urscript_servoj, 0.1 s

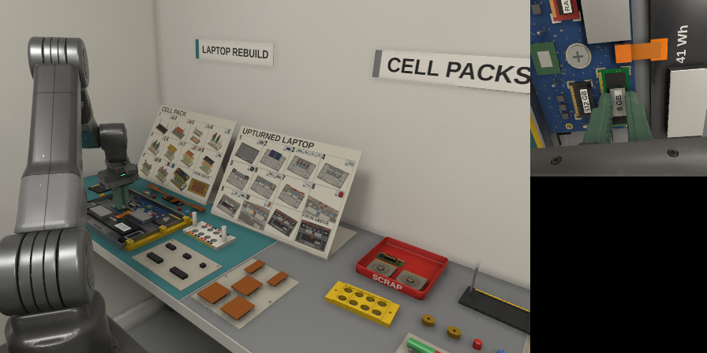R joints -57 57 64 0 58 -33, 452 484 27, 1 0 -100, -100 0 -1, 14. Torso joints 445. Base. Camera -111 -556 553, 72 59 -35, 64 -77 3
servoj([-0.9962, 0.9950, 1.1208, -0.0033, 1.0164, -0.5730])
rq_move(224)
set_torso([0.445])
set_base([0.000, 0.000, 0.0000])

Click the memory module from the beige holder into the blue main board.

servoj([-0.9964, 0.9938, 1.1176, -0.0019, 1.0233, -0.5738])
rq_move(189)
